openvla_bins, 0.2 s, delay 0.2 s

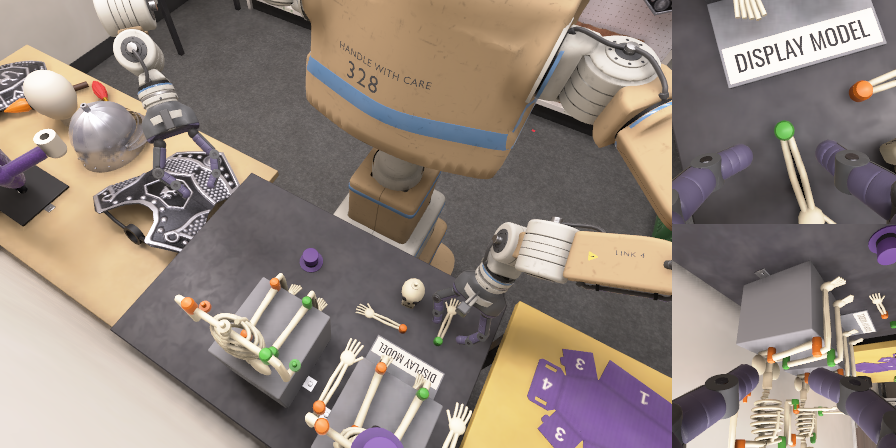R -250 -69 715, 34 92 20, 90 -38 23, 31, tips 0 -24 146, 0 23 146. L 224 204 779, -29 71 64, -70 -61 36, 39, tips 0 28 146, 0 -28 146. Base. Camera 832, 0 -51 -86

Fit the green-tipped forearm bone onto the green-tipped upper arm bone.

128 128 128 128 128 128 63 128 128 128 128 128 128 125 136 136 128 128 128 50 128 124 128 128 131 128 128 128 128
